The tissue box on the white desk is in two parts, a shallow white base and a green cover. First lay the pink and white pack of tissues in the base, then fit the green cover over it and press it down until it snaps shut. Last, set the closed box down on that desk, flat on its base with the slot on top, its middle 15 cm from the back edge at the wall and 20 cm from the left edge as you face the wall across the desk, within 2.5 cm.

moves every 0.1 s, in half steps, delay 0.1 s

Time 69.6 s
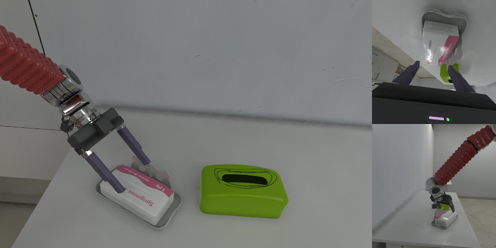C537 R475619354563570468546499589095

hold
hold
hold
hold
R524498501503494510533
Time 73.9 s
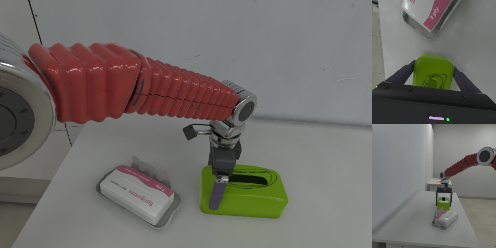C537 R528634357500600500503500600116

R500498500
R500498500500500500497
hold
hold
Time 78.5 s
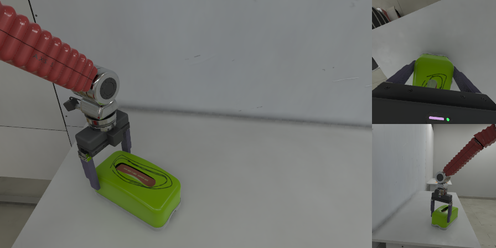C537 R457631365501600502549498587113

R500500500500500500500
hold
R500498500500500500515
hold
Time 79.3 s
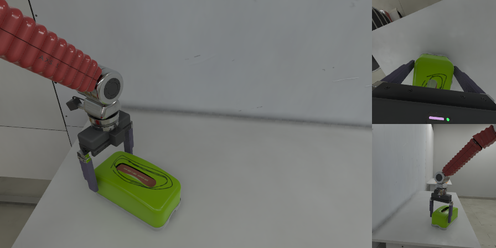C537 R457631365500600501549500587128

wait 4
R500494500
R500476500
R500456500
R498444500
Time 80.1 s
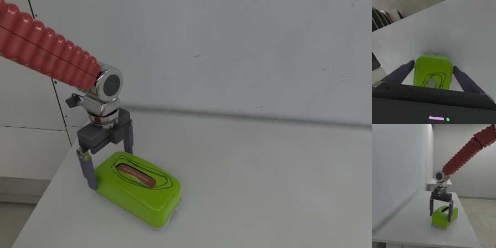C537 R457628365500600501549499587128

R498444500
R500452500
R500466500
R500482500
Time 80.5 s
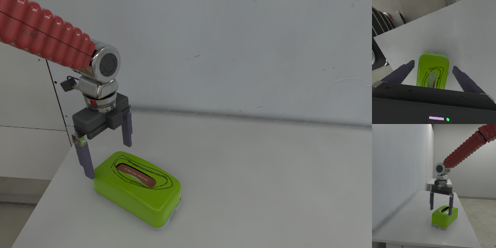C537 R457617365500600501549499587128

hold
hold
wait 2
R517498490500500500460
R537500478500500500460
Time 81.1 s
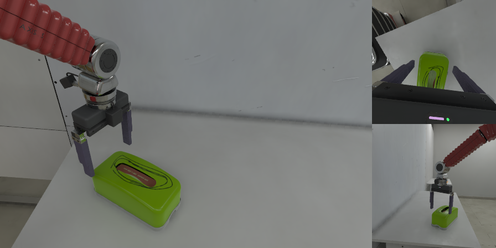C537 R457616365500600501549500587128

R549500471500500500460
R552498470
R554498470500500498460
R549500471500500498465
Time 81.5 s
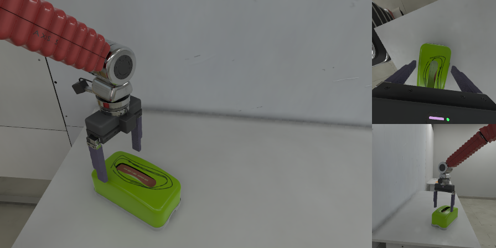C537 R467617360499600501549500587113

R536506480
R523510489
R511514493
R502514498
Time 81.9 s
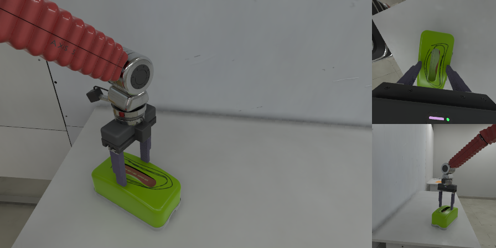C537 R475618355500600501550499587078

R500516500
R500524500
R498530500
R500534500
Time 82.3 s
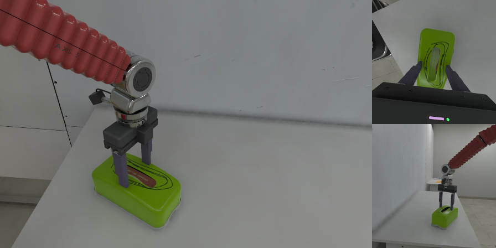C537 R476619355500600500550500587078

R500536498
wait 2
R500524500500500500540
R500514500500500500540
R500502500500500500540
R500492500502500500540
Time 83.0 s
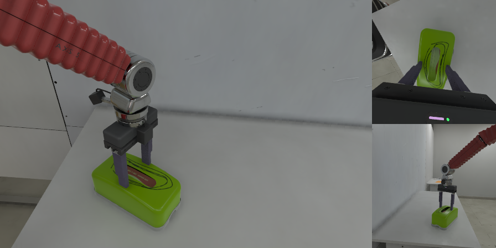C537 R476619355500600500550500587078

R500486500504500504540
R500484500505500509539
R500488500507500511500
R500492498507500513500
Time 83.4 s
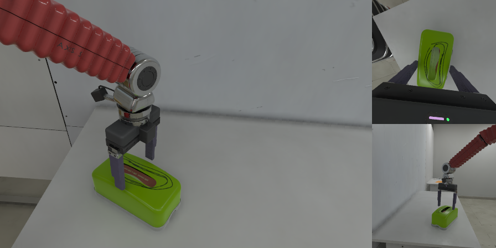C537 R476617355496600503549500587111

R502494500507500513500
R502498500509502511500
R502500500509500511500
R502506500507500511500
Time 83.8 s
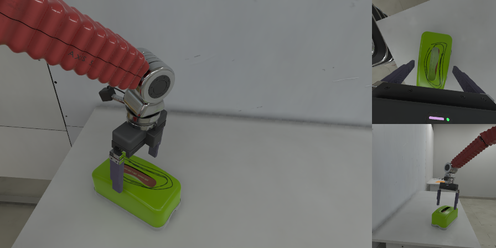C537 R476617355487599509550499587128

R500522500
R496540502
R494554503
R496558504
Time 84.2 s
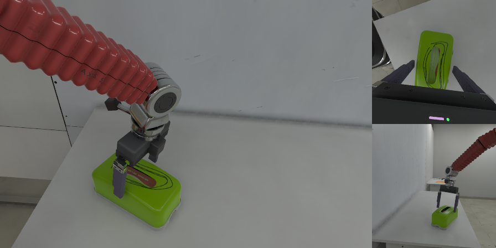C537 R476624355483598511550499587128

R496548502
R496534500
R498518500
hold
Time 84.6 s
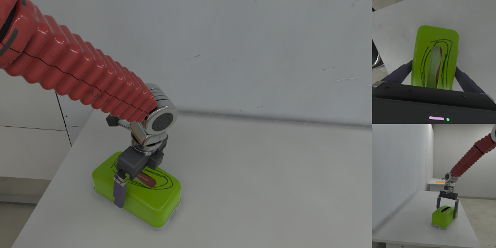C537 R475633355483598511550499587128

hold
hold
R500498500500500500497
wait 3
R500496500500500500497
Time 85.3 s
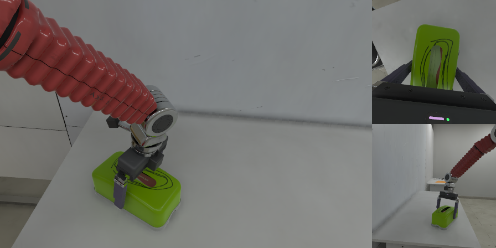C537 R475634355483598511550499587125

hold
R500498500500500500497
hold
R500498500500500500497
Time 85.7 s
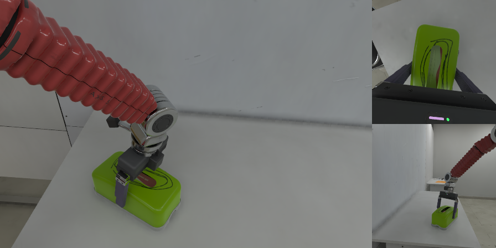C537 R475634355483598511550499587119

hold
R498498500500500500497
hold
hold
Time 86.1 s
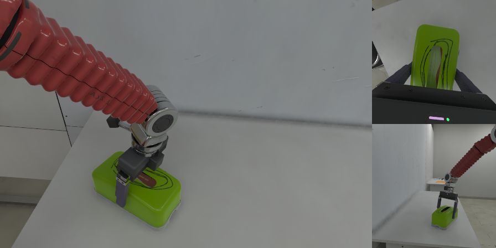C537 R475634355483598511550499587116

hold
hold
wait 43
R499476506
R498456518500502500500
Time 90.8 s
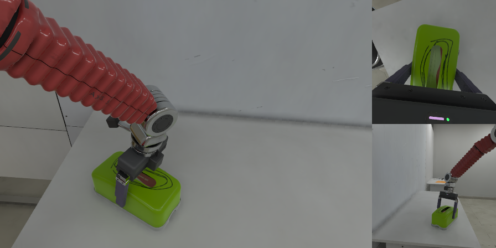C537 R475633355483598510550500587116

R493454545500504500500
R488466573500508500500
R483480595500510500500
R480492606502510500500
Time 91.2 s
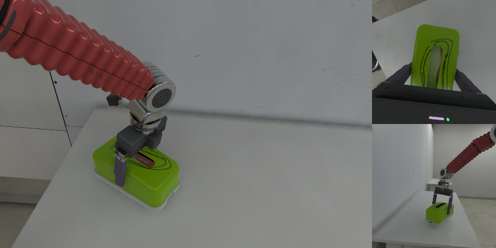C537 R473625367483598511554500584116

R480498610502512502500
R482496611502512500500
R482496609502510500500
R482496609502510500500
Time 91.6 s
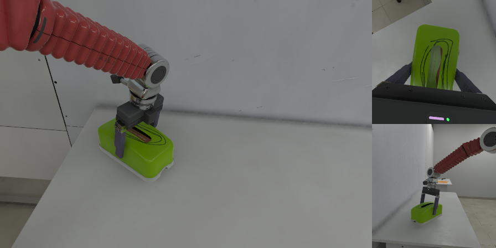C537 R470625388484598512560500580116

R482496609502512500500
R482496609502512500500
R485502601502510500500
R486510589502508500500
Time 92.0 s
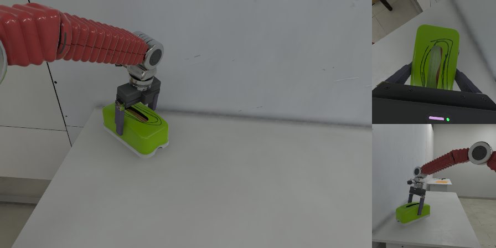C537 R465625415485598514567500574116

R489522565502506500500
R493532542502504500500
R498532520
R501526506
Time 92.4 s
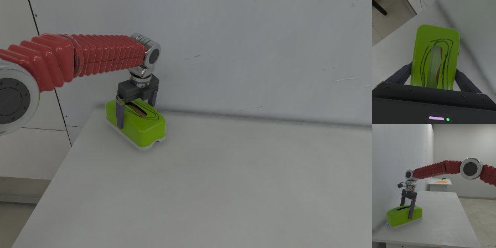C537 R463632427485598514570500571116

R502510502
R500502500
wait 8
R500500498500500500512
hold
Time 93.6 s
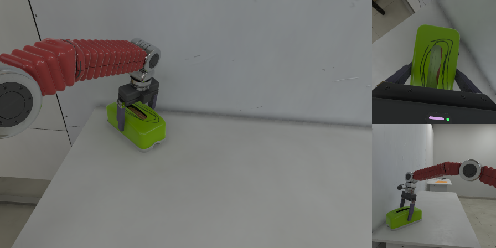C537 R463634428485598515570499571116

hold
hold
R500500500
hold
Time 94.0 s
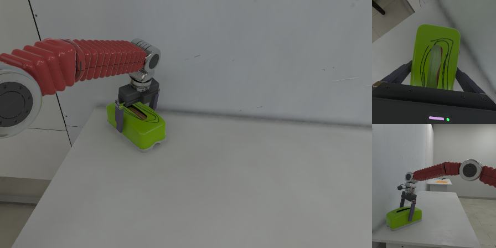C537 R463634428485598515570500571128

hold
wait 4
R502480498
R505456494
R507430491
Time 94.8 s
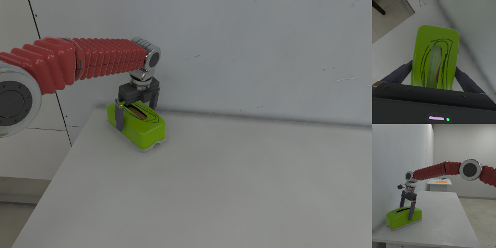C537 R463632428485598515570499571128

R507414489
R507414491
R505422494
R502440496
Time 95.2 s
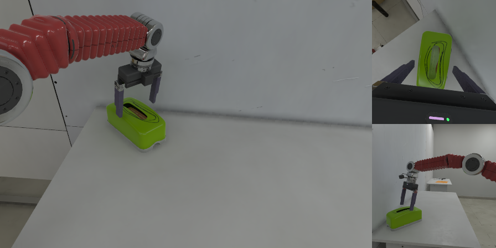C537 R465614426486598515570499571128

R502456498
R500476498
hold
R500496500
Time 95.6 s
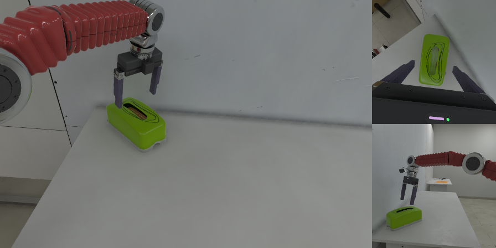C537 R465607425486598515571499571128

hold
hold
hold
hold
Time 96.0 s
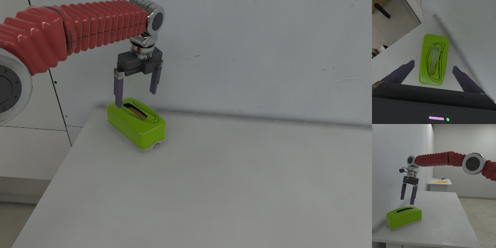C537 R465607425485598515571500571128

hold
hold
hold
hold
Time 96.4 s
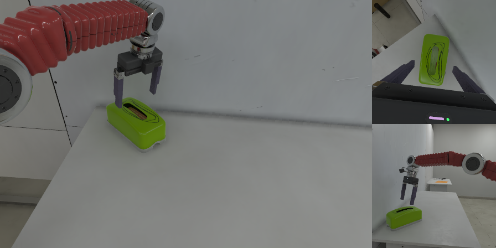C537 R465607425485598515570500571128

hold
hold
hold
hold
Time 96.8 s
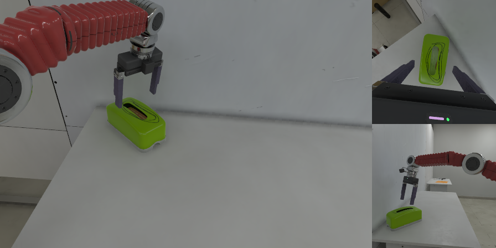C537 R465607425485598515570500571128

done
